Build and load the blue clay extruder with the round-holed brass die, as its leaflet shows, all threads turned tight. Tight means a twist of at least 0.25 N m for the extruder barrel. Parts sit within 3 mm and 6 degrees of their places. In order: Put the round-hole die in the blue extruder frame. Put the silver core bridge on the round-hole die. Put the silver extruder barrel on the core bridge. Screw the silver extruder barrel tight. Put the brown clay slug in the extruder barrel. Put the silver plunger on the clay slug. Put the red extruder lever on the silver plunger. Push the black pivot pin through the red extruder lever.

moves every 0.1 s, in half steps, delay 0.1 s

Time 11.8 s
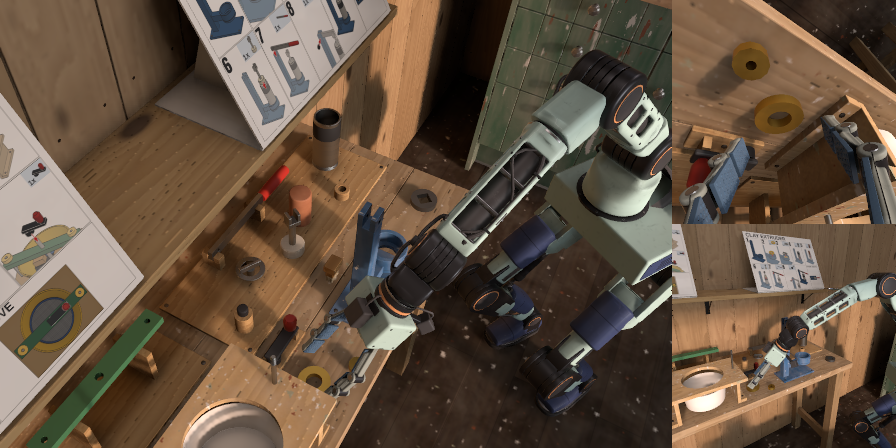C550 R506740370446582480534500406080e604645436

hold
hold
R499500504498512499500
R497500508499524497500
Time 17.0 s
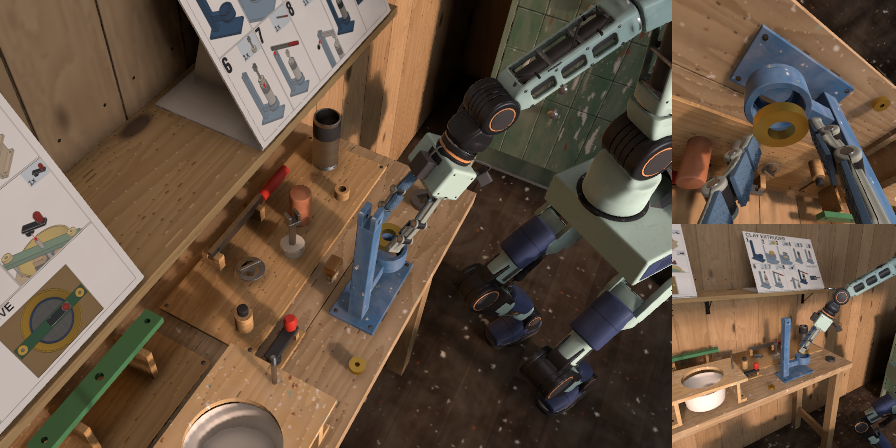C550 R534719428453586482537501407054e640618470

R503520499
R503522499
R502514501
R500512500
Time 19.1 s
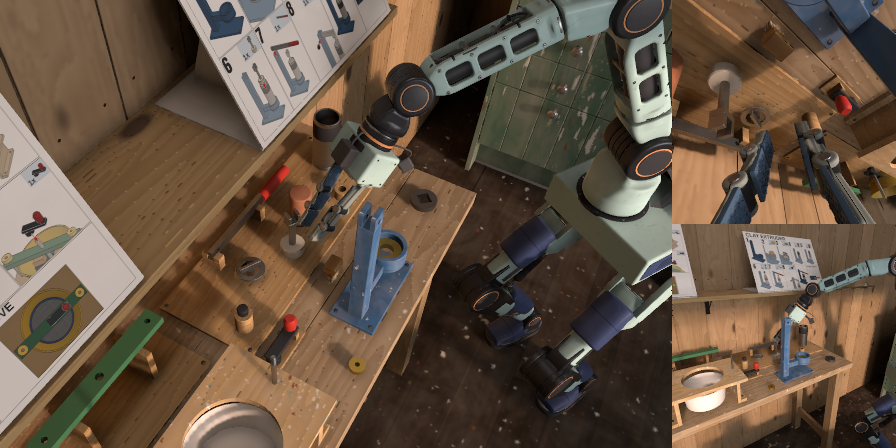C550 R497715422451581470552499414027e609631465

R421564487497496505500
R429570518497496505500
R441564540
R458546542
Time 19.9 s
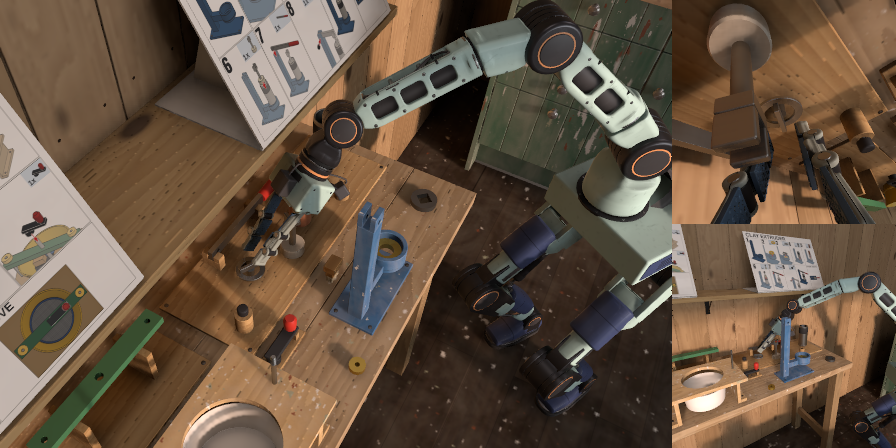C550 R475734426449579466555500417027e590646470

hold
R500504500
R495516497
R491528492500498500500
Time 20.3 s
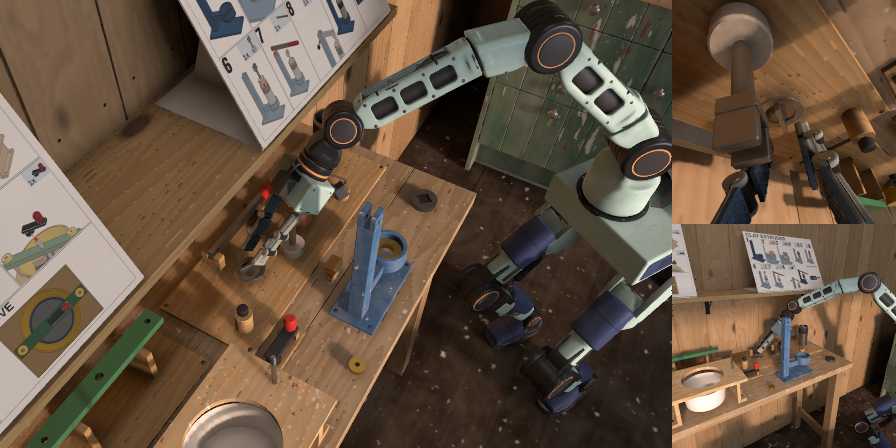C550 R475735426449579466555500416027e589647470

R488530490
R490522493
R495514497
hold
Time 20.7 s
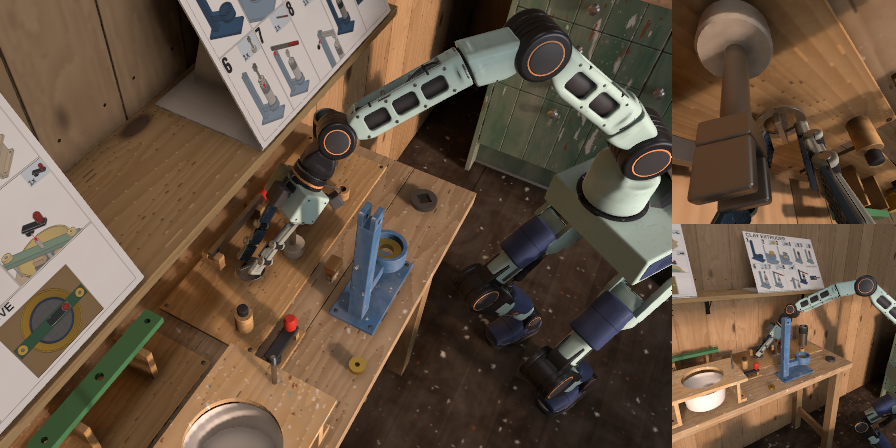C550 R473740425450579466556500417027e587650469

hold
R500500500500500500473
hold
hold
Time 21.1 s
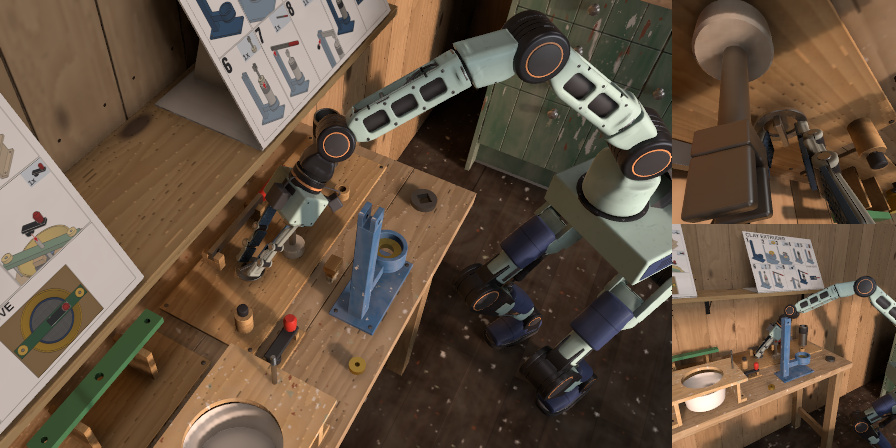C550 R473741425449579466556500417020e587650469

hold
hold
hold
hold
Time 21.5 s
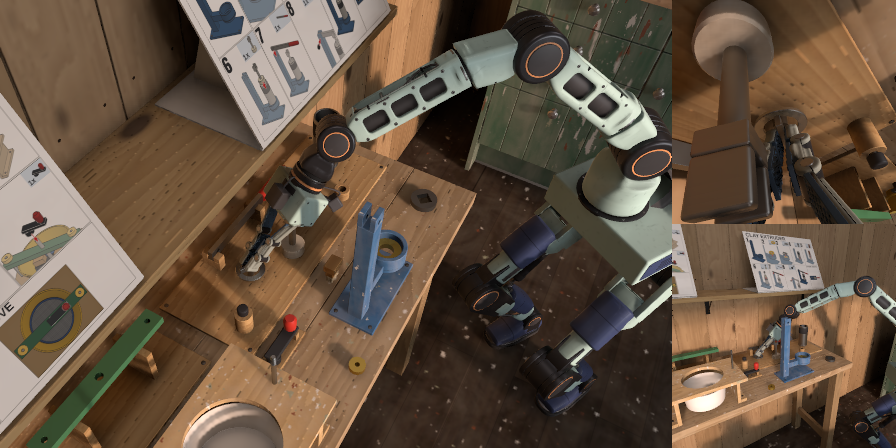C550 R473741425449579466556500417005e587650469

hold
R500492500
R501480498
R508466488500498500500
R521460475500496500500
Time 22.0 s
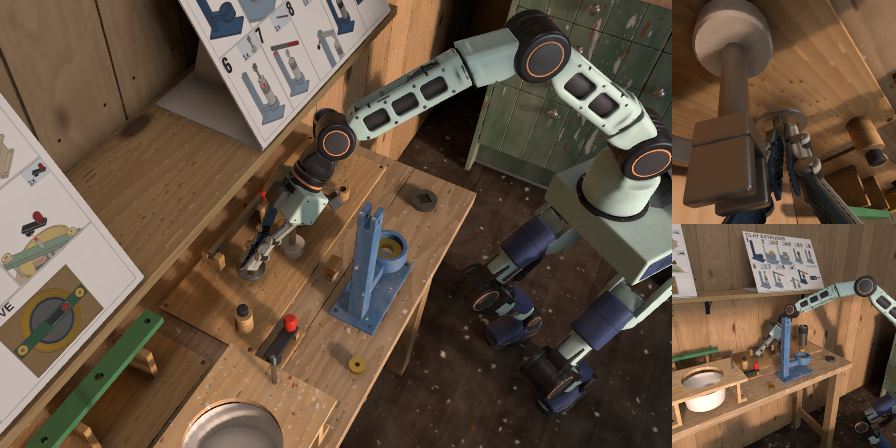C550 R473738424450579466556500417005e588649469

R546458458500492500500
R569460452501488498500
R584454469501488498500
R590446494501488498500
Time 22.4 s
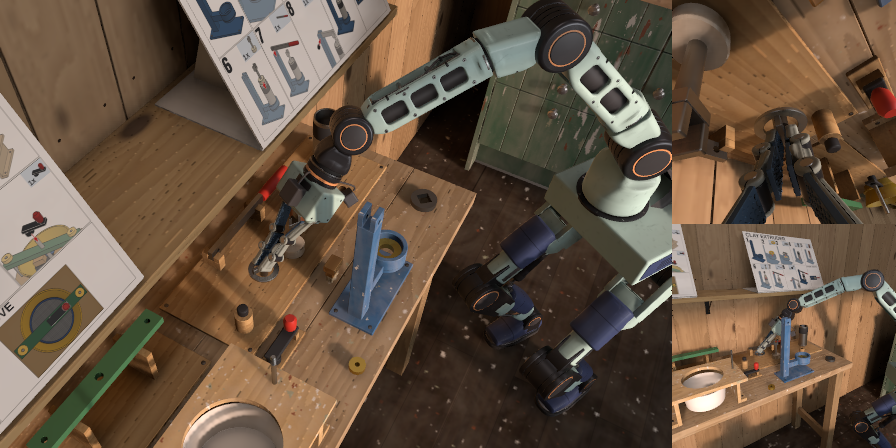C550 R485729416452579463561500421005e598639468

R588442519501488498500
R582444532499488497500
R584448540499486497500
R586452544501486498500
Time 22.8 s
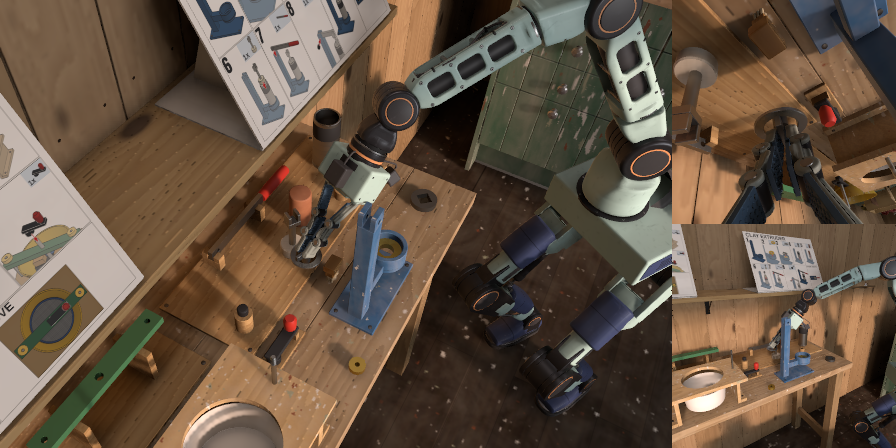C550 R503717420455579459567500426005e614627475

R592466543501480498500
R595486538499474497500
R592514527499470497500
R584534514498468499500
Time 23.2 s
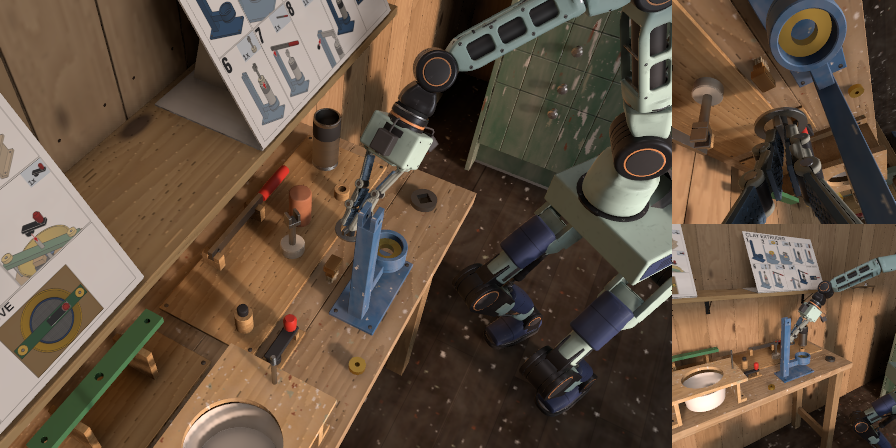C550 R523712429462579453578500437005e629621480

R562538507498472499500
R539532502498480499500
R519518500500490500500
R507506500500496500500
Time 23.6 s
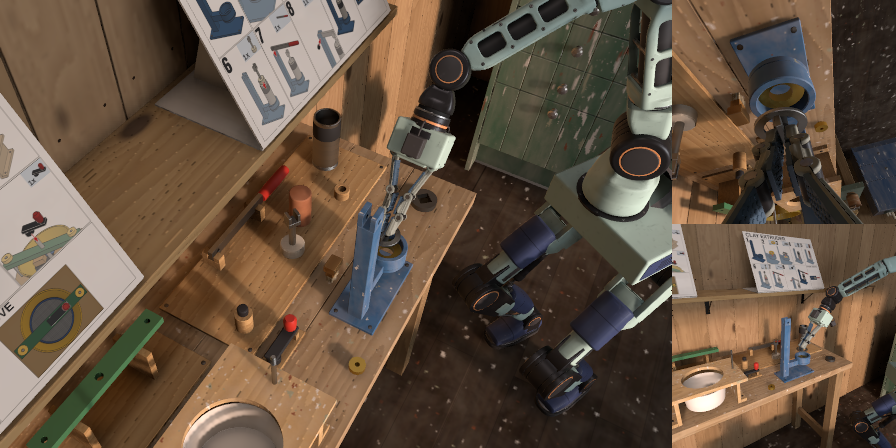C550 R535719430471579446588500452005e631620482

hold
R497500501
R498502499
R500512500
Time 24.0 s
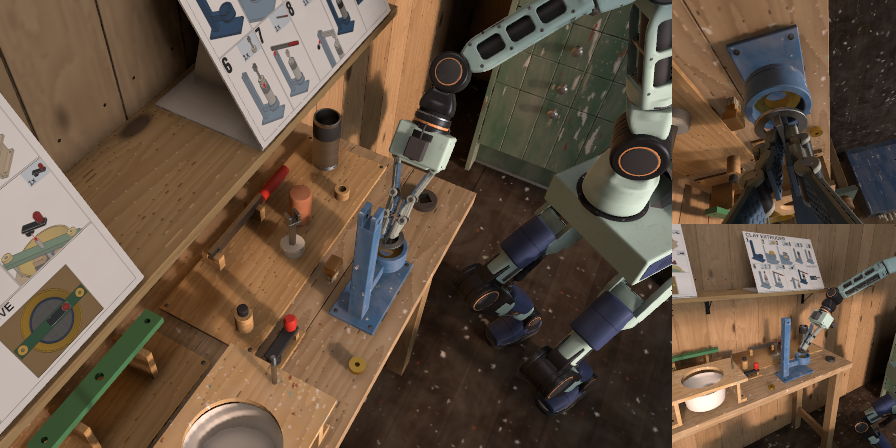C550 R535719430471579446588500453005e630620482

R501522498
R498522499498502499500
R500518500
R502516501
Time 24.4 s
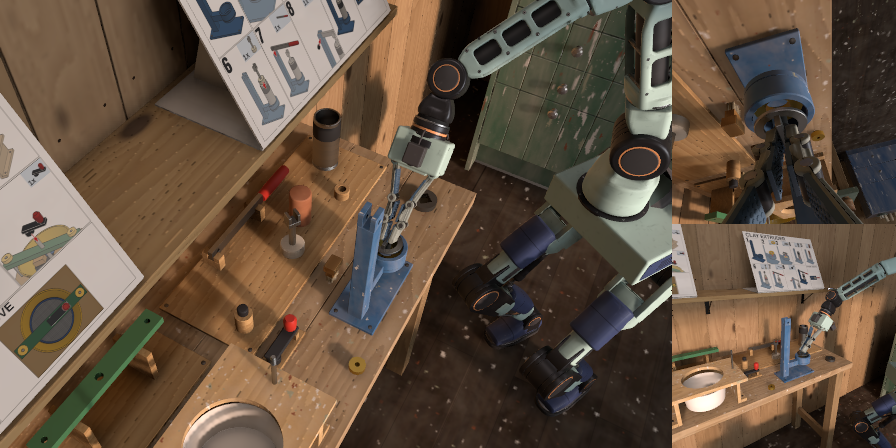C550 R535723430471579446588499452005e628621483

R500516500
R500516500
R500514500500500500510
R500510500500500500508
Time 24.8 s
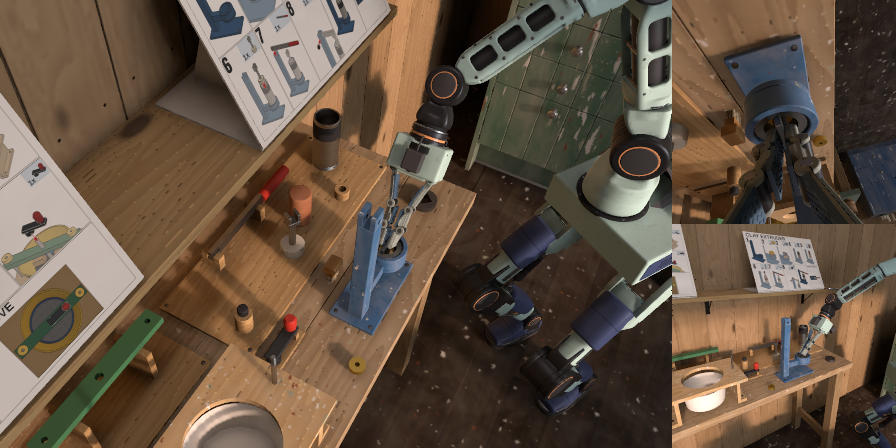C550 R535727429471579446588499452005e626622483

hold
R500500500
hold
hold
hold
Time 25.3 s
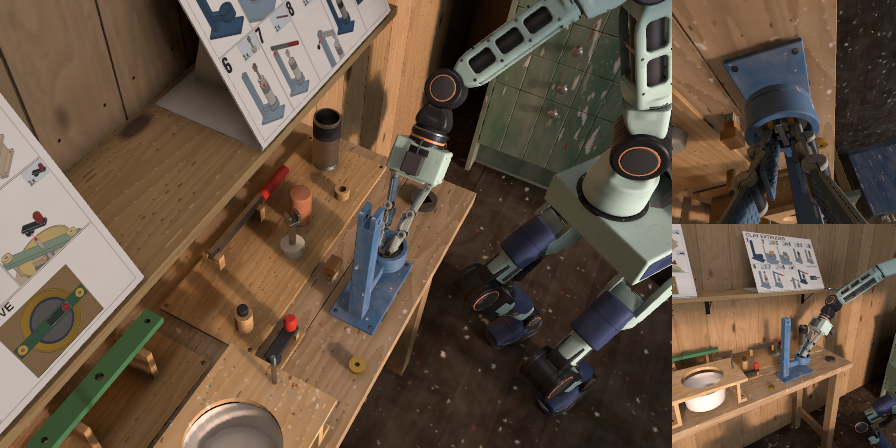C550 R535727429471579446588499452014e626622483

R502480508
R506462520503504499500
R503458547505518496500
R497464574505534492540
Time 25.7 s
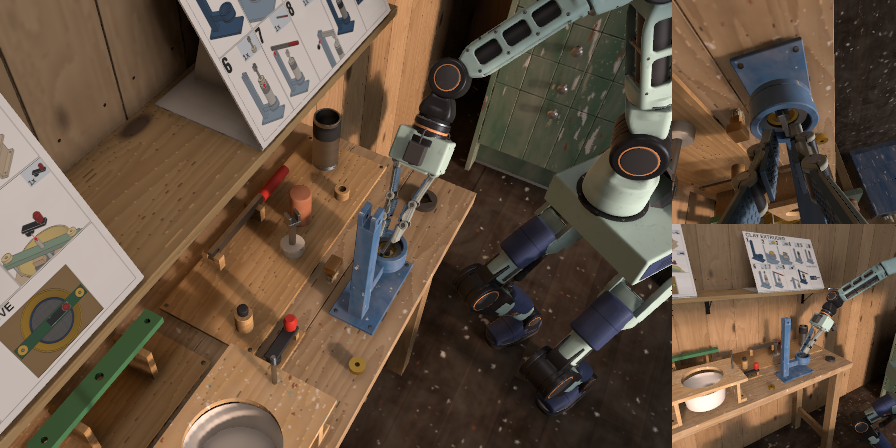C550 R536721435469580449585499447014e632620482

R491474594507546490540
R490484601508550491540
R487494604507552493540
R485500604505554496540
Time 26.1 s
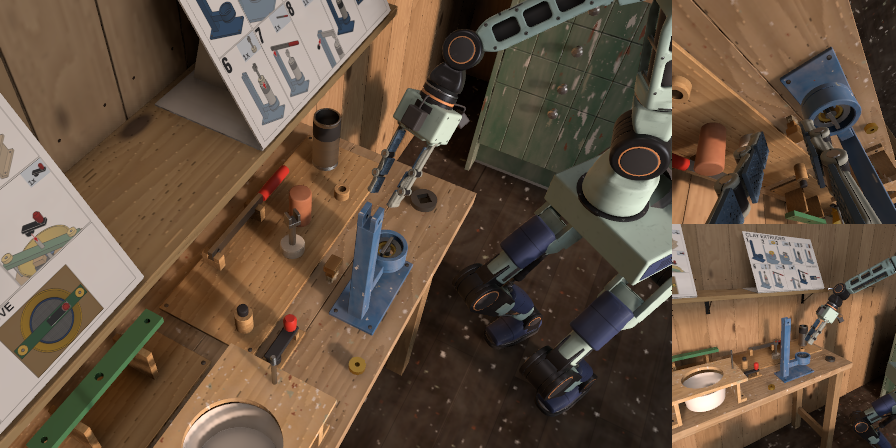C550 R533717456459584466561497420052e641618479

R480506604506554499529
R476512603504556501500
R468520601503556502500
R465524594504554505500
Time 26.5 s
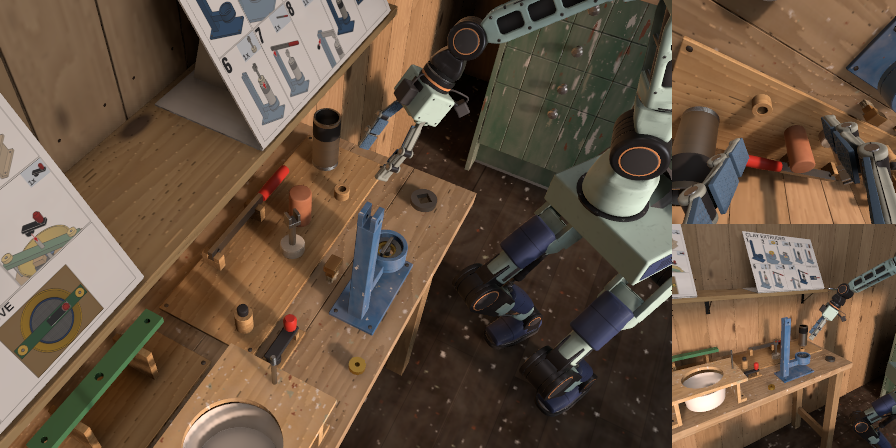C550 R528719478449585487524499403081e641618480

R460524591502552508500
R462524580501546510500
R469520563502536508500
R478514541501524506500
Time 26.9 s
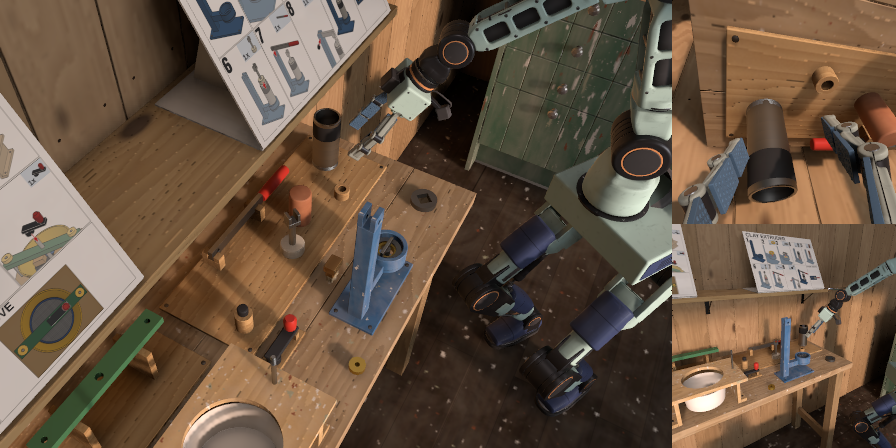C550 R520724495443582506490500400081e634619481

R487506520499512504500
hold
R500500500502502501500
hold
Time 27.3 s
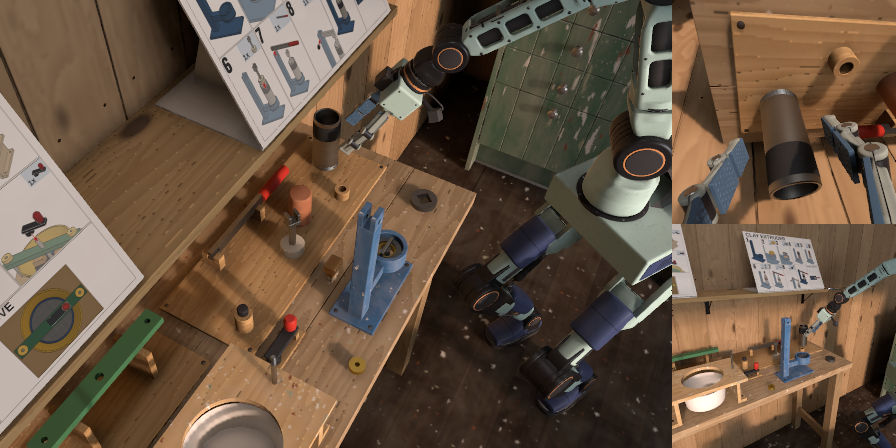C550 R519725498442581509485500401081e632620480

hold
R488508504
R475516505
R467524507
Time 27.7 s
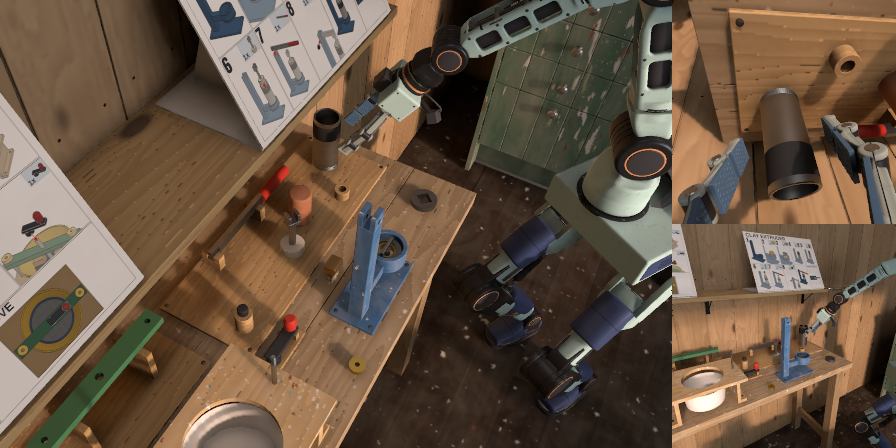C550 R516727498442581509484500401081e629621481

R467524507
R464522508
R465520506
R472518506
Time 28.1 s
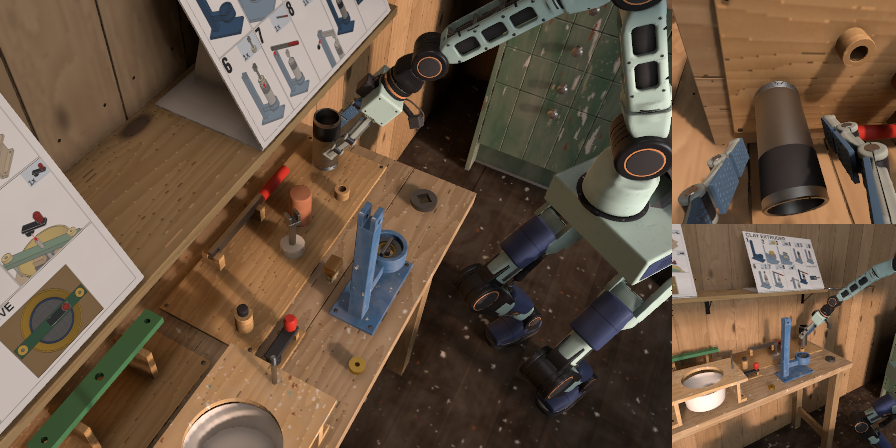C550 R508732500442581509485500401081e620624482

R481514504
R489506502
hold
hold
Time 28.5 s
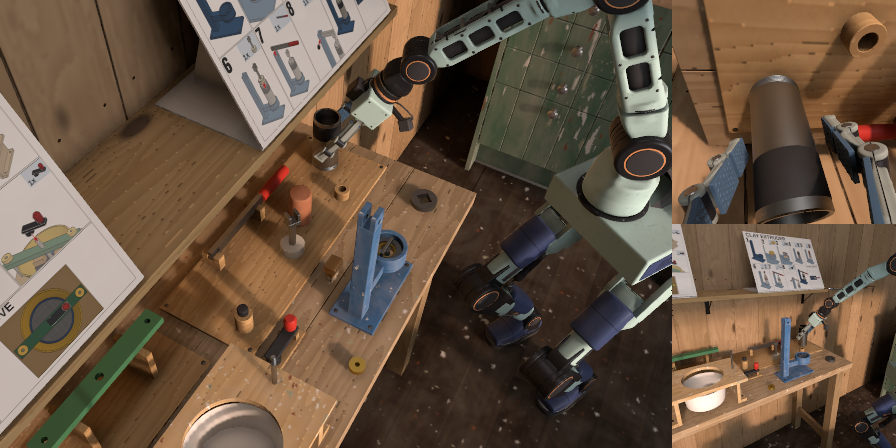C550 R506733500442581509485500401081e617626483

R500500500500500500465
hold
hold
hold
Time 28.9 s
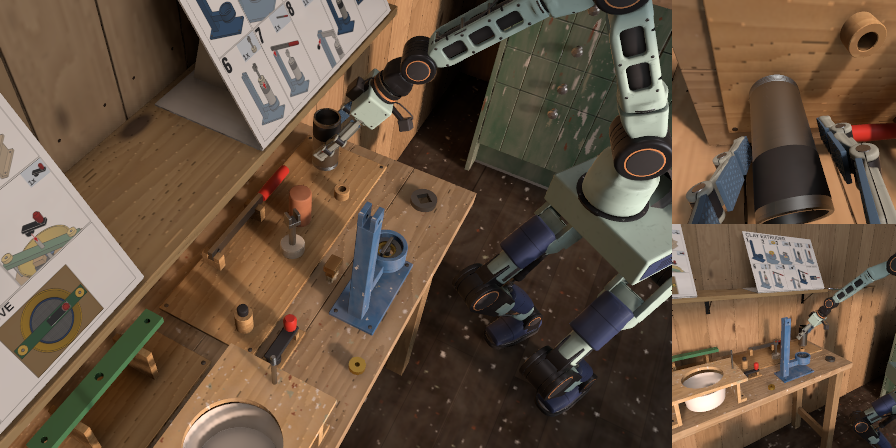C550 R506733500442581509485500401066e617626483

hold
hold
hold
hold
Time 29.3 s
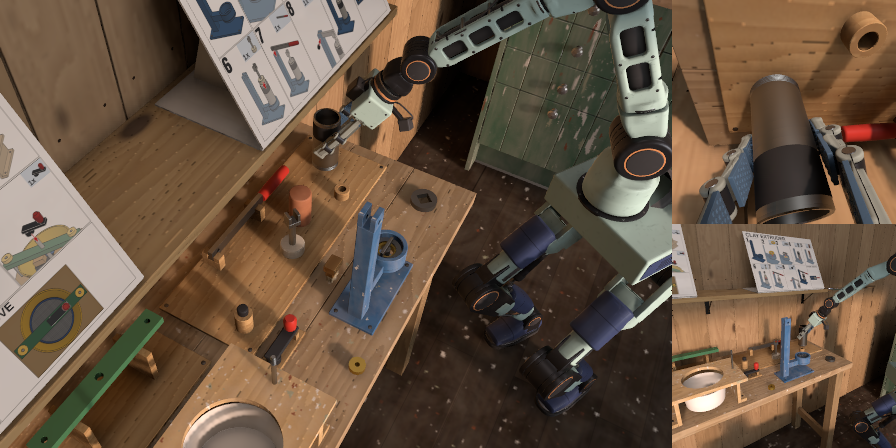C550 R506733500442581509484500401056e617626483

R503484492500498500500
R508466481498494499500
R517450459498486499500
R529446438498478496500
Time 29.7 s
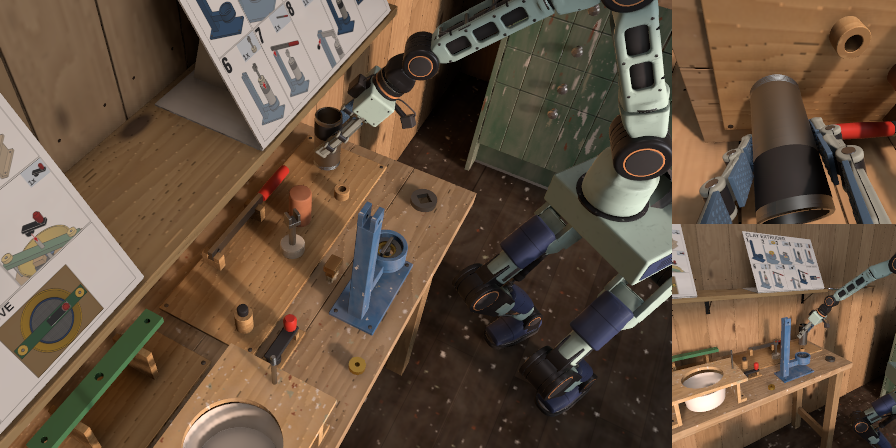C550 R507728496442582505490499401056e622624483

R535450420495476497500
R534452415495476497500
R533456412497476498500
R533458412497478498500
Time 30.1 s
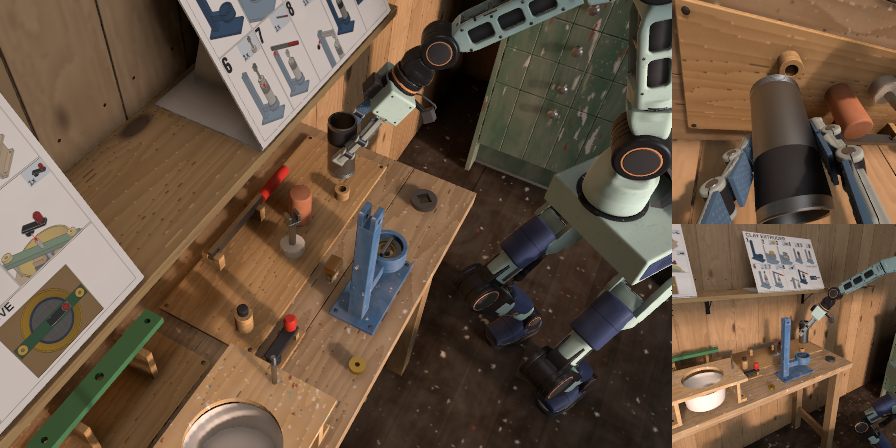C550 R515718478445583493507497400056e632620481

R533460409496480499500
R531464408496480499500
R532466406496478499500
R533472409496478499500
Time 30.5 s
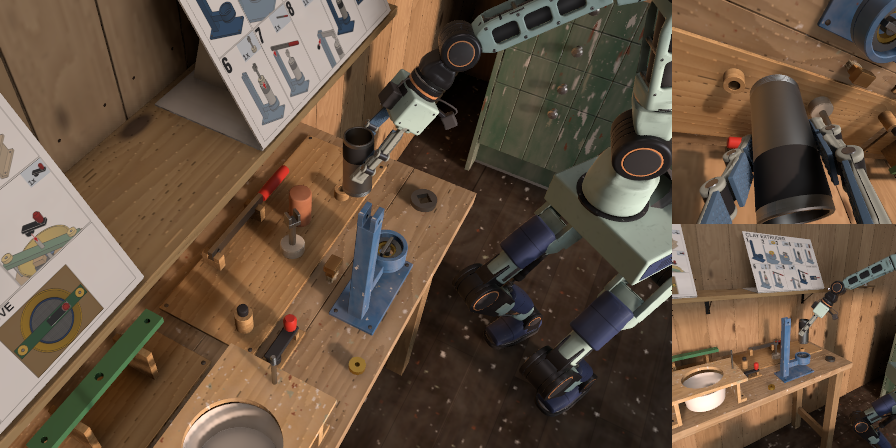C550 R522711459447583483522494403056e640618478

R534478407494476501500
R535484409494474501500
R538494412493472500500
R535502420492472502500
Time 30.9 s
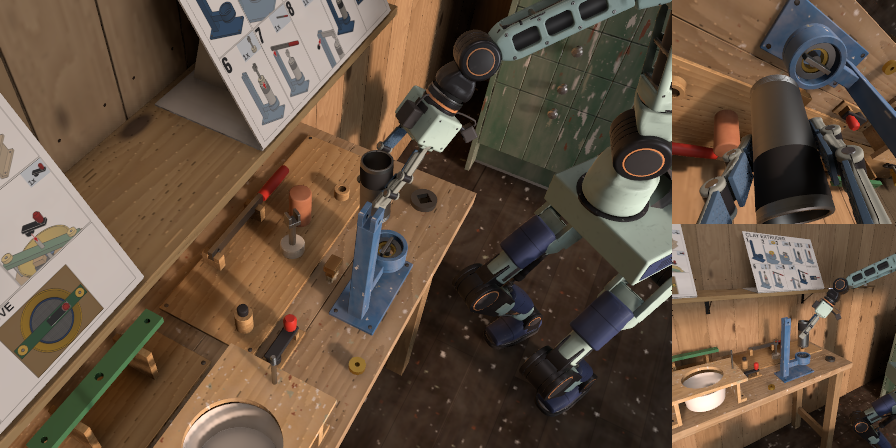C550 R530708439451582470541490409056e644617476

R526506441493476503500
R518506462496482502500
R509502482
hold
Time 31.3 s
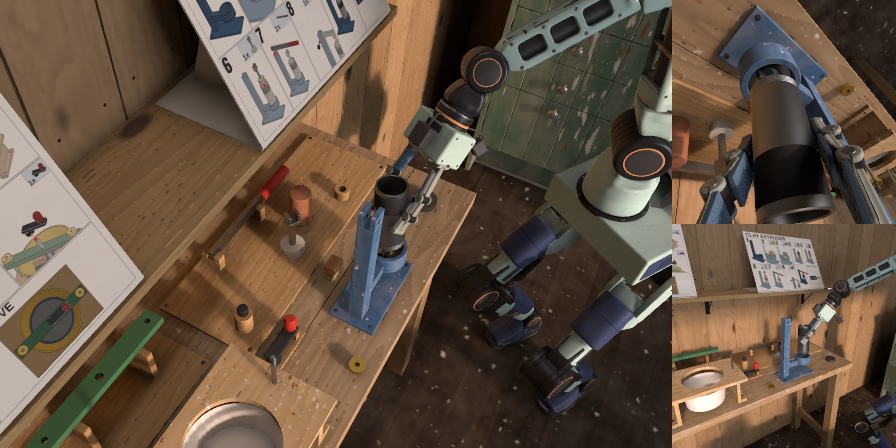C550 R534710429455580461552488416056e644617475

hold
hold
R499506502
R499514502
R500516500500498500500
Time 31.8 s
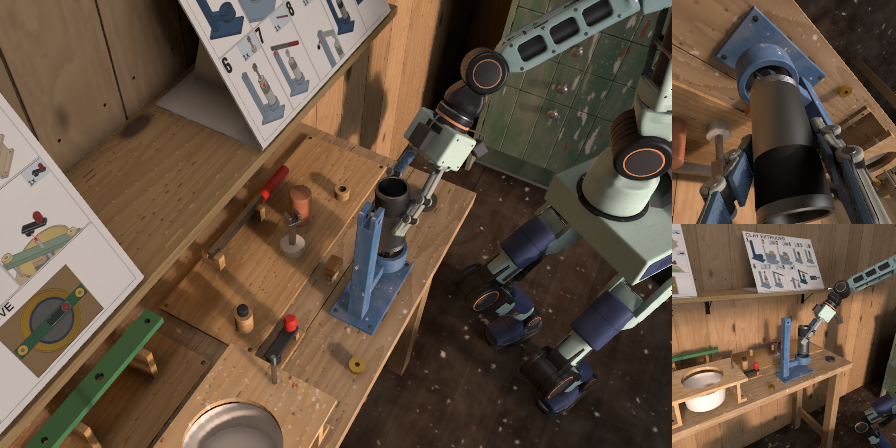C550 R534711429455580461552488416056e642617475

R499508502
R499504504
R499500504
R499498504
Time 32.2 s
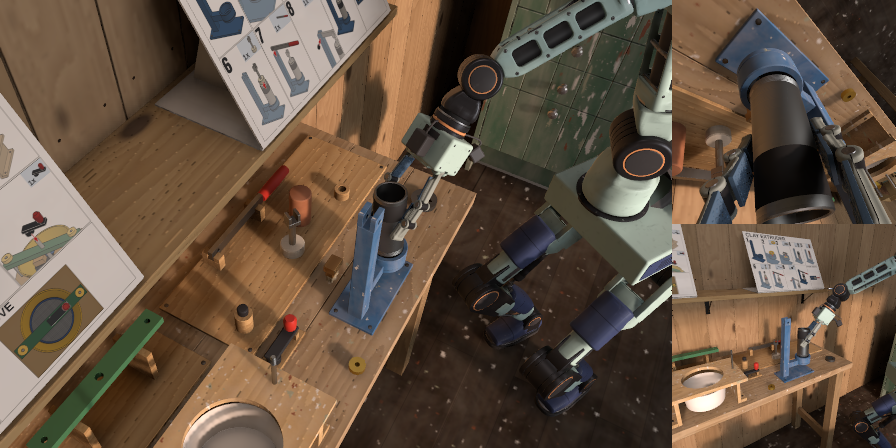C550 R534714430455580460553488416056e641618476

R499498504502500501500
R502500501505500503500
R501502498508502505500
R502502497510500507500
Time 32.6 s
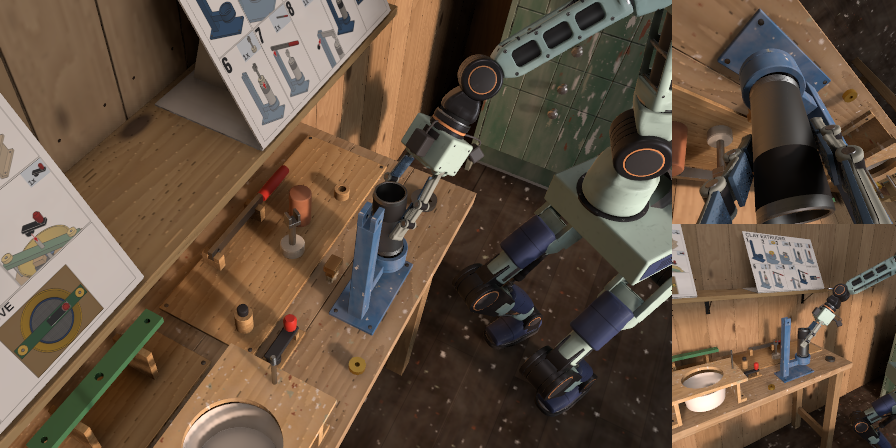C550 R534714430454581462553491416056e642618475

R504500498510500507500
R504500498508500505500
R502502497508500505500
hold
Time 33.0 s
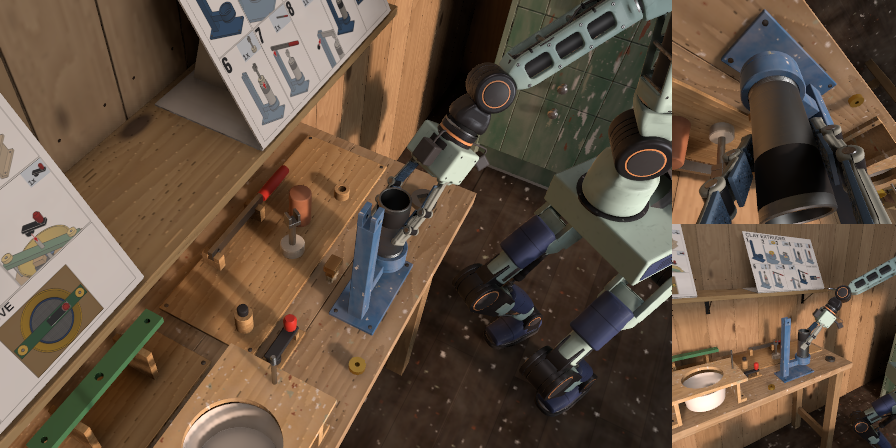C550 R534714428450581468553499415056e643617474

hold
hold
R499504502502500501532
hold
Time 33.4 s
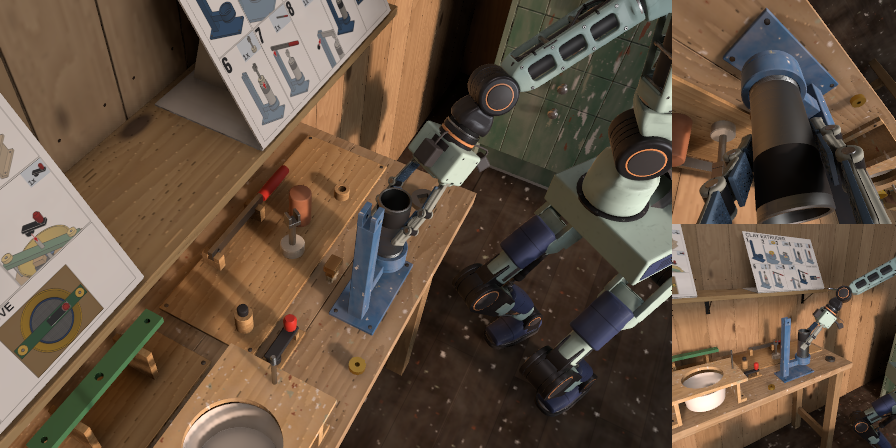C550 R534715428450581468553500415056e643617474

hold
hold
hold
hold
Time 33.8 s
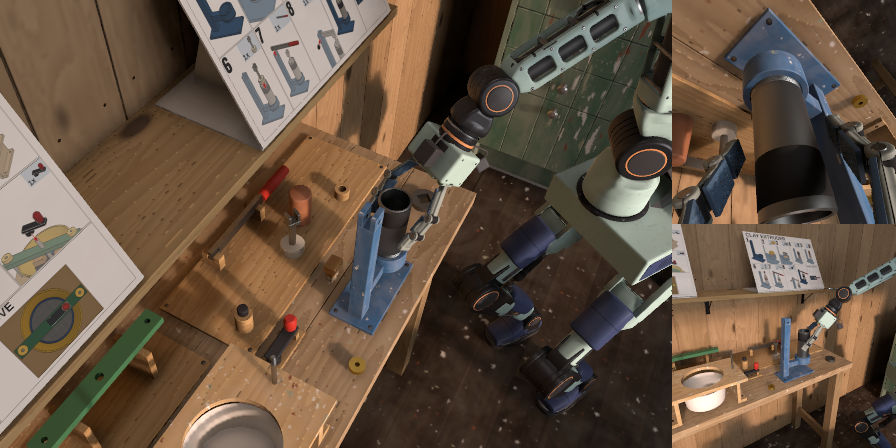C550 R534715428450581469553500415088e643617474

R501496498502500497500
R501488498504500491500
R501478498511496483500
R500468500520492477500
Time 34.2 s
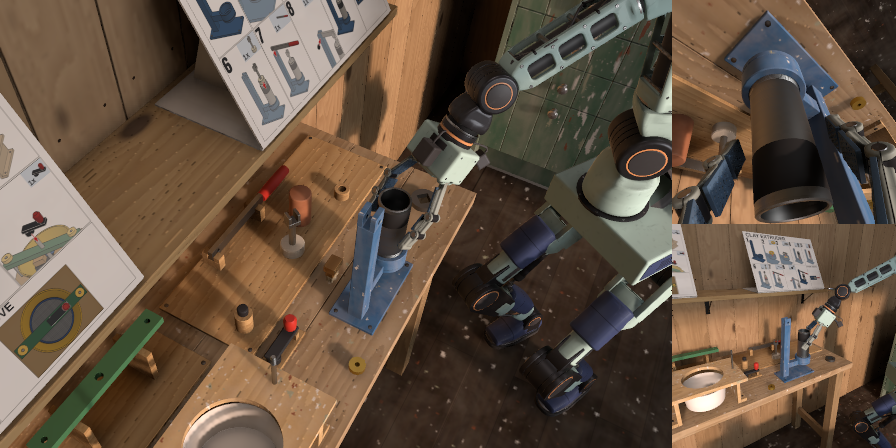C550 R535712428456585472554500416088e642618474

R498462499527482472500
R498460499535466472500
R498464499538446475500
R500474500537426476500e415530499
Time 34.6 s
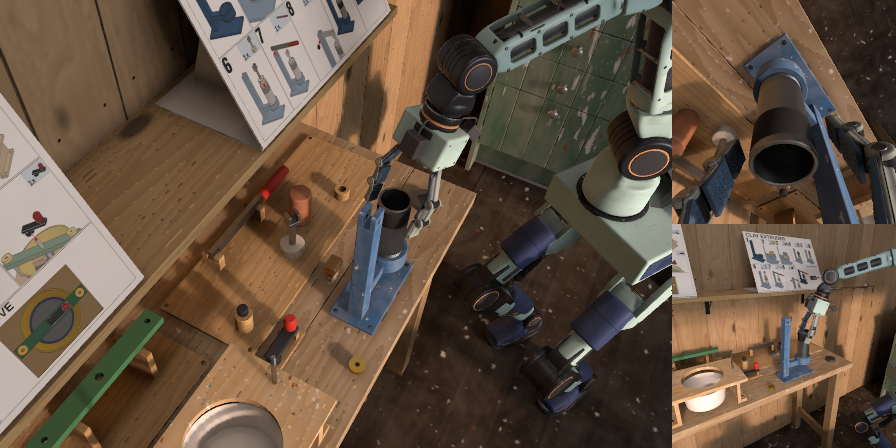C550 R534704428478597486574507433088e629621473

R500486500532408480500
R497496501526394481500
R499500497519388486500
R498502499511386490500
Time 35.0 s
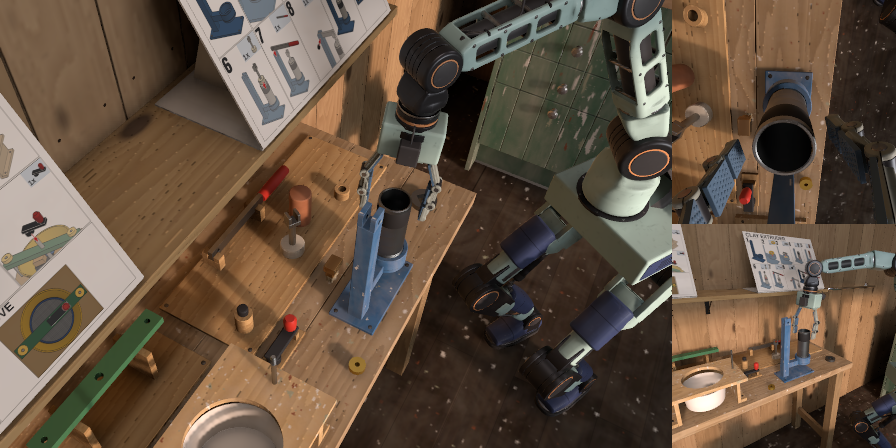C550 R534702428497600498600503503088e613628473

R500500500506388494500
R500500500503388499500
R500502500500388500500
R502500501500386500500e485508523
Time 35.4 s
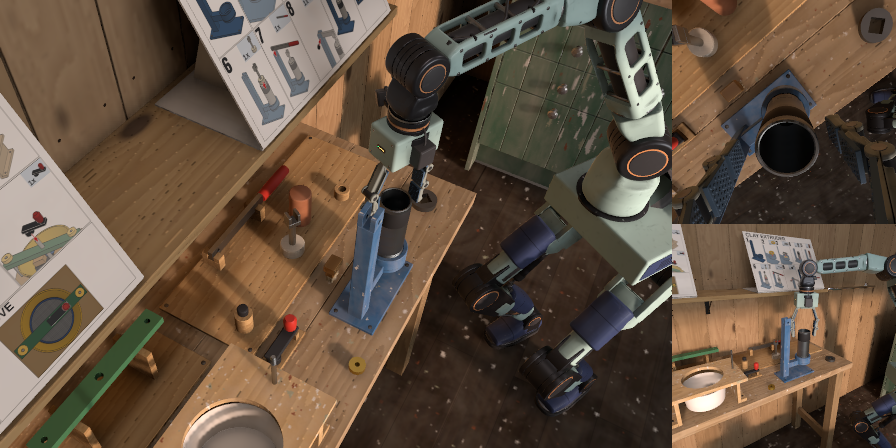C550 R534702428500600500564500577088e608630475

R500500500500404500500
R500500500500438500500
R501502498500468500500
hold
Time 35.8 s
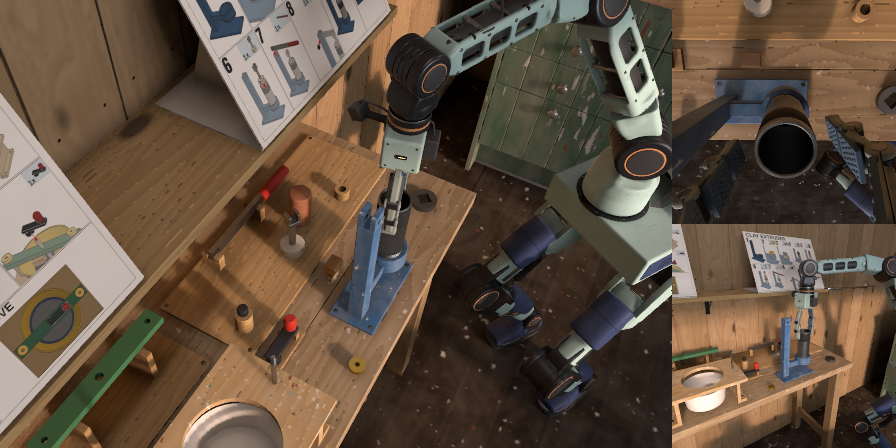C550 R534702428500600500518500598088e606632478

R500500500
hold
R500500500500500500500
R500500500
hold
R502500501500500500484
